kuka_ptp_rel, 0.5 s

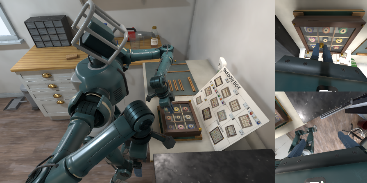R joints 169 79 -134 116 -62 115 -142, 300 -378 309, 0 1 -100, 0 -100 -1, 110. L joints 93 15 -90 115 69 -93 97, 408 -9 138, 41 -1 -91, 4 100 1, 14. Torso joints 440. Base. Camera 357 -636 834, -16 73 -67, 98 17 -5

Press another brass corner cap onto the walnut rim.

R: PTP_REL {A1 -0.05, A2 -0.01, A3 -0.03, A4 0.14, A5 -0.02, A6 -0.12, A7 0.10}
L: PTP_REL {A1 -0.88, A2 -13.05, A3 -1.79, A4 -8.25, A5 -1.38, A6 5.67, A7 -8.28}
L: GRIP(0.0)
SET_torso({t1 0.8})
